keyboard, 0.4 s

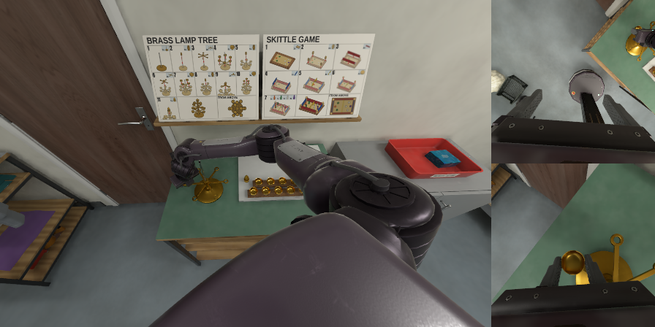R -283 656 432, -28 91 29, 72 0 70, 40. L -406 250 58, 0 100 0, 78 0 62, 110. Base. Head -39 50. Camera 752, 0 77 64, 100 0 0

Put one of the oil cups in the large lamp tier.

R> z13
